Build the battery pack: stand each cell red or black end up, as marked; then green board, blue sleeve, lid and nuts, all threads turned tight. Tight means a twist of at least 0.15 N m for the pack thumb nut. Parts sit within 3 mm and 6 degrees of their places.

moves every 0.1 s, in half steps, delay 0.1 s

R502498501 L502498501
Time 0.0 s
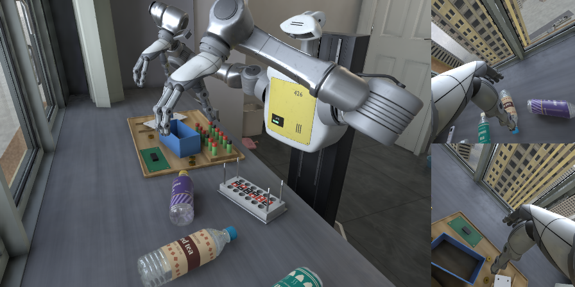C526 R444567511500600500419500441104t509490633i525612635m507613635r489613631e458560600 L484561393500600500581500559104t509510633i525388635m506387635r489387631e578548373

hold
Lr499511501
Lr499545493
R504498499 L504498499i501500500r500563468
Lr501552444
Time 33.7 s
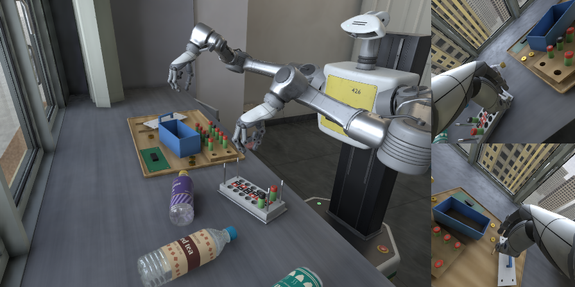C526 R464582543500600500412500452022t515531634i526569635m507569635r489543572e527569625 L525604451500600499597500523022t515468634i526431635m507430636r489456571e605572385

L466500601500492502500
L466500599500492500500
L466502599502492500500
L466502601502492502500e433494591
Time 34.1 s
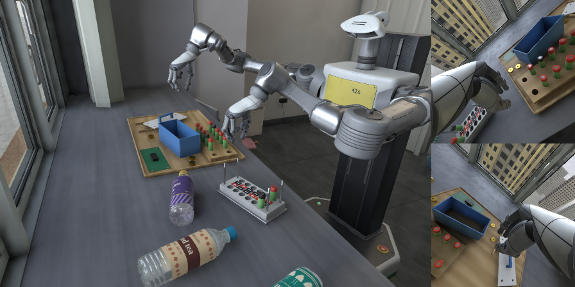C526 R464582543500600500412500452022t515531634i526569635m507569635r489543572e527569625 L517605473501600499596500530022t515468634i526431635m507430636r489456571e587571402

L466502599502490502500e441490590
L473518584502492500500
L480542559500494500500
L489550533
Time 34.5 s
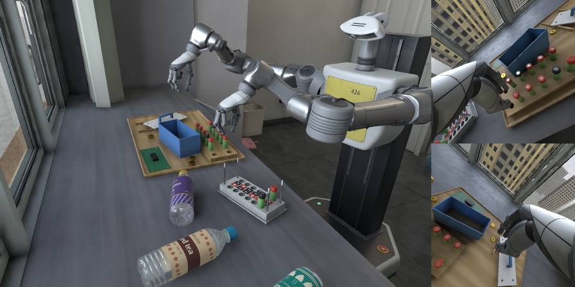C526 R464582543500600500412500452022t515531634i526569635m507569635r489543572e527570624 L510608493501600500594499535022t515468634i526431635m507430636r489456571e575570421

L498546512
L504530501
L504514499
L502502498
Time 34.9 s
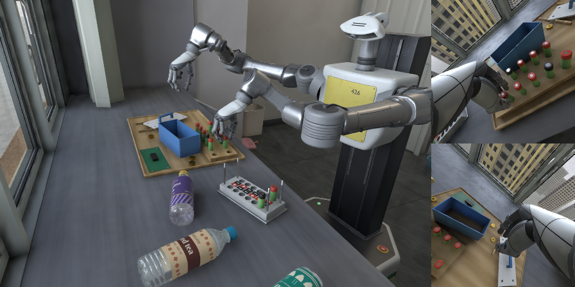C526 R464582543500600500412500452022t515531634i526569635m507569635r489543572e527570624 L509617495501600499593500536022t515468634i526431635m507430636r489456571e572576425

hold
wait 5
Lt501496500i500503500m500504500
L502498498t501495500i500505500m500506500
Lt501495500m500506500
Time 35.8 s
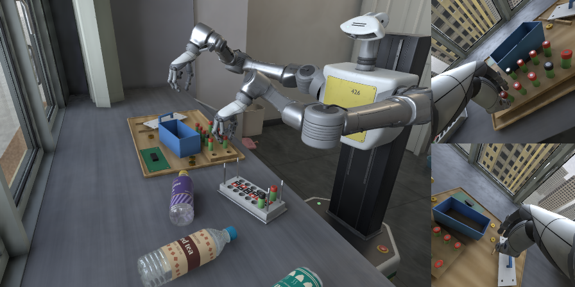C526 R464582543500600500412500452022t515531634i526569635m507569635r489543572e527570624 L509617495500600499593500536020t516468634i526431635m507431636r489456571e572576425

Lt501496500i500505500m500506499
Lt500501500i500505500m500501499
Li500505500
L504498499t501495498i499501499m500503499
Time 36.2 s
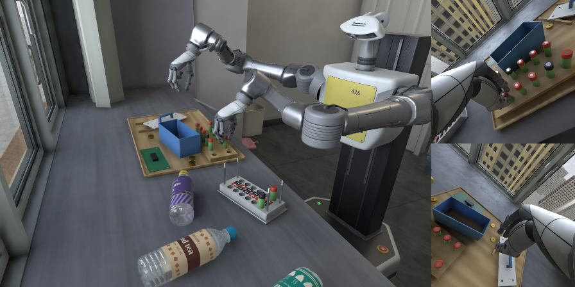C526 R464582543500600500412500452022t515531634i526569635m507569635r489543572e527570624 L509617495500600499593500536012t516465635i526437636m507436636r489456571e573576424

Lt501489497i499501499m500505499r500500498
Lt501488497r500500497
Lt501491498i499503499r500500497
L502486500t501492498m499505497r500500497
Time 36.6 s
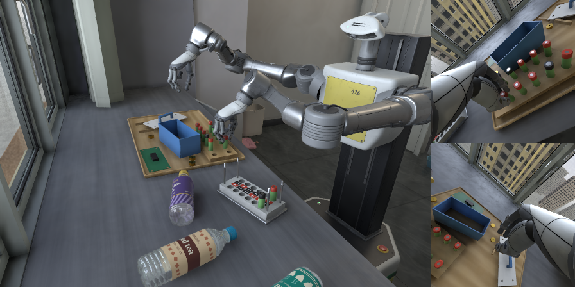C526 R464582543500600500412500452022t515531634i526569635m507569635r489543572e527570624 L509617495500600499593500536010t516463634i526437636m507436636r489456569e573576424

L502468500t501492498i499504498m499506497r500500497
L504446491t501492498r500500497
L507428477502498500500t501491498r500500497
L512430451500494500500t501491497r500499497
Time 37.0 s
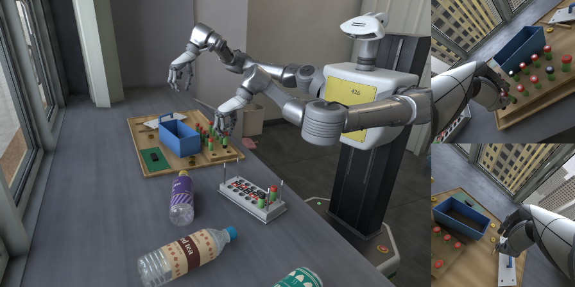C526 R464582543500600500412500452022t515531634i526569635m507569635r489543572e527570624 L509611494500600499593500536010t516463634i526437635m506437635r489456566e573573424

L517446424500492500500t500491497r500499497
L523464405500490500500t500490497i499504499m500506498e544462431
L524472399500488500500t500489497i499505499m500507497r500499498e553450427
L524472401500488500500t500489497e552466435
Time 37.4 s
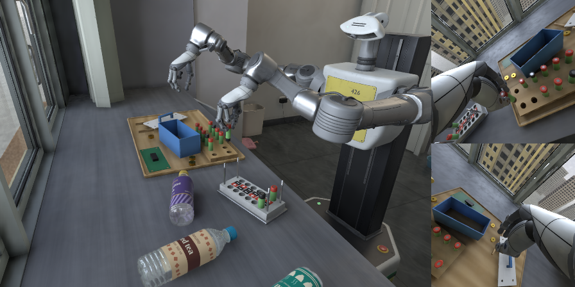C526 R464582543500600500412500452022t515531634i526569635m507569635r489543572e527570624 L512599477500600500591500542010t516463634i526437635m506437635r489455562e582563409

L521474402500490500500t500489497r500499499e551488439
L522476398498490500500t500489497r500499499e552492443
L522474398498488500500t500489497
L522474398500488500500t500489497
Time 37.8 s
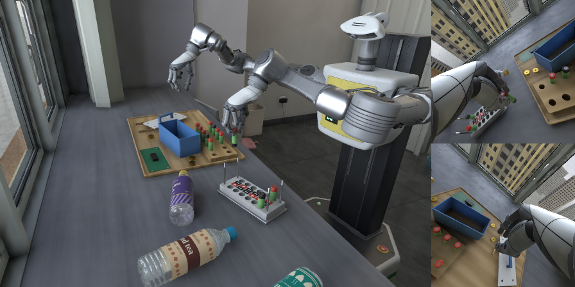C526 R464582543500600500412500452022t515531634i526569635m507569635r489543572e527570625 L516595459500600500588500548009t516463634i526437635m506437635r489454560e591561399

L524474401500488498500t500489497
L524474401500488498500t500489497
L522474400498490500500t500489496
L522476400498490500500t500489496e556490464
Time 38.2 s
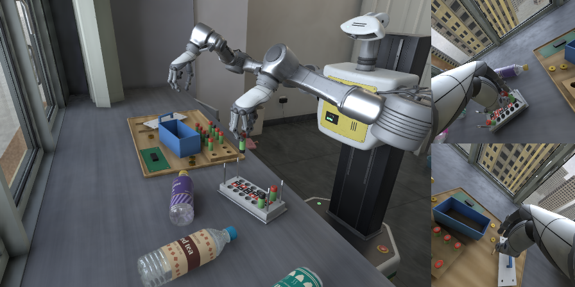C526 R464582543500600500412500452022t515531634i526569635m507569635r489543572e527570625 L520589437500600500583500556009t516463634i526437635m506437635r489454560e603560389

L524476401500488500500t499489497e555490468
L523488405500488500500t499489497e553500470
L519512412500490502500t499489497e546516472
L516540432498492500500t499489497e537526477
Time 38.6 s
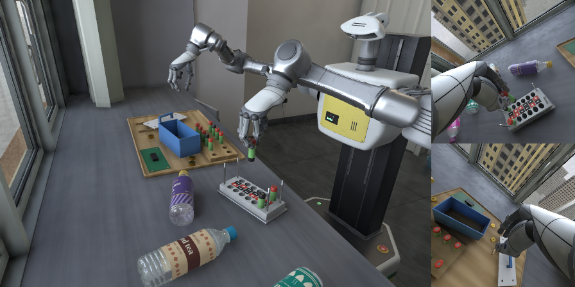C526 R464582543500600500412500452022t515531634i526569635m507569635r489543572e527570625 L525585416500600500578500562009t516463634i526437635m506437635r489454560e616558381

L510564461498496500500t499489497
L505576485t499489497
L505578497t499489497
L504568501t499489497
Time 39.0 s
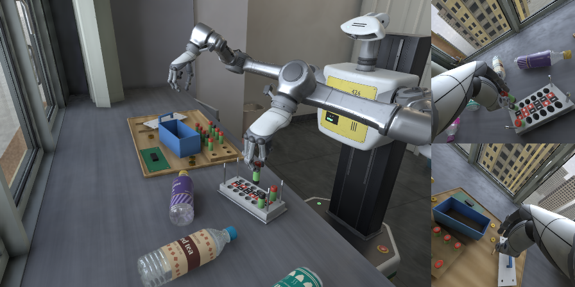C526 R464582543500600500412500452022t515531634i526569635m507569635r489543572e527570624 L527600406500600499576500565009t516463634i526437635m506437635r489454560e622567377

L502550500t499489497
L502530500t499489497
Lt499489497
Lt498489497
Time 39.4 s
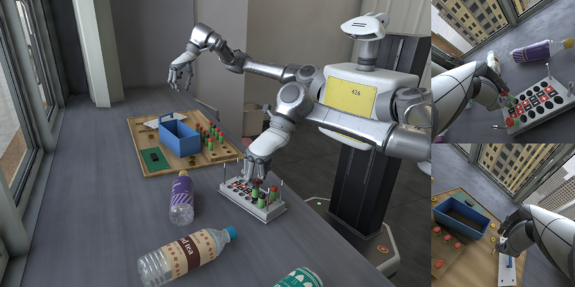C526 R464582543500600500412500452022t515531634i526569635m507569635r489543572e527570624 L527609406500600499576500565009t516463635i526437635m506437635r489454560e622572376

Lt498489497
Lt498489497
L502500500t498489497
L500502500501500496500t498489496
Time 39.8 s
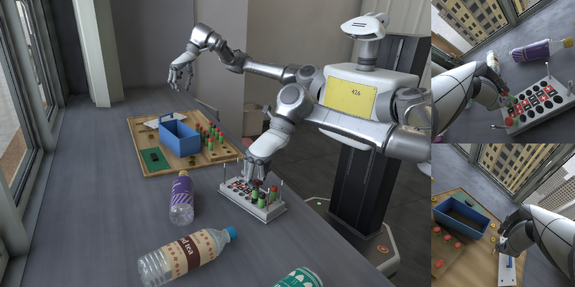C526 R464582543500600500412500452022t515531634i526569635m507569635r489543572e527570624 L527610406500600499576500565009t516463635i526437635m506437635r489454560e622572376

L500504500501500494500t498489496
L500506500t498489497
L502510500t498490497
L504512501t498489497
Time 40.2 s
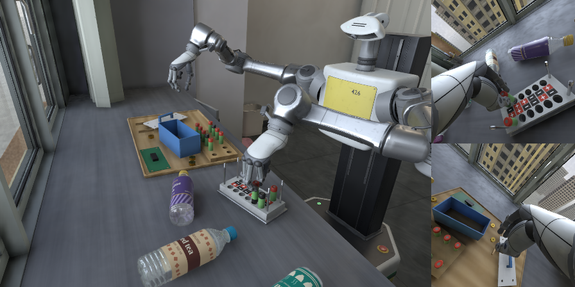C526 R464582543500600500412500452022t515531634i526569635m507569635r489543572e527570624 L526611406503600500576498565009t516463634i526438635m506437635r489454560e621573377

L504516501t498489497
L502518500t498489497
L502516500t498489497e498504502
L502514500t497489497i499504499
